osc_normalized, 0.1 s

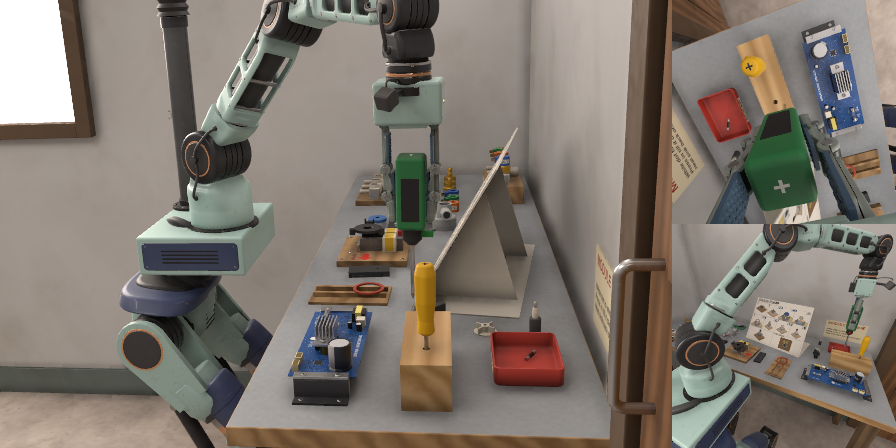R 451 -412 257, 0 0 -100, -100 6 0, 41. Base. Camera 523 -1532 556, -16 95 -28, 99 15 -5

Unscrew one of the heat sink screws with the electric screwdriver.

[-0.115, 0.021, 0.016, 0.006, 0.011, -0.110, 0.54, 0.000, 0.000, 0.000]
